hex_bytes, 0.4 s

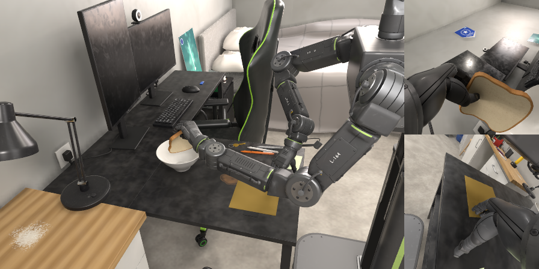R 255 754 897, 8 100 2, -80 8 -59, 81, tips 13 -10 103, 18 89 104, 4 90 106, -11 90 102, -24 88 86. L -118 582 982, -64 46 61, 15 86 -49, 9, tips 12 -27 104, 18 -49 105, 3 -49 105, -11 -44 102, -23 -46 92. Camera 772, -4 52 85, 100 7 0

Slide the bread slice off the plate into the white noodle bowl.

7FE7FC80080080080000080080080080080080080080080080080080080080080084471A9B480679E830E74800800800800800800800800800800800800800800800
